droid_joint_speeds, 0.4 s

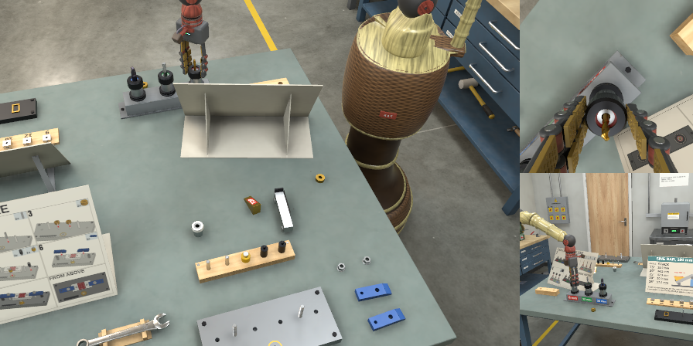R joints 64 41 18 58 0 62 129, 366 -677 127, 1 -1 -100, 22 98 -1, 48. Torso joints 261. Base. Camera 1595 -202 1146, -63 -12 -76, -23 97 4

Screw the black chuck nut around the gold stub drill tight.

[0.00, 0.00, 0.00, 0.01, 0.00, -0.01, 1.34, 0.52, 0.000, 0.000, 0.000, 0.000]
